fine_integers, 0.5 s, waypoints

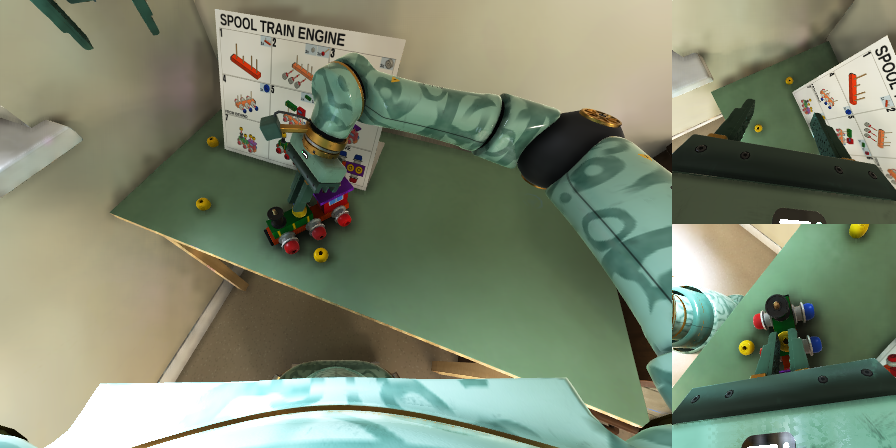R 474 73 92, -25 43 -87, 86 50 0, 13. L 613 304 315, 44 25 -86, 51 -86 1, 78. Base. Camera 213 -1 447, 51 -1 -86, -1 -100 0
47403,7323,9187,-13303,-23125,-3541,1310,61275,30431,31514,-28087,-7774,-7600,7751,0,0,0

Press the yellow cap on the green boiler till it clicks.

47439,7351,8241,-13304,-23131,-3549,1310,61276,30442,31513,-28095,-7778,-7579,7752,6,-1,0
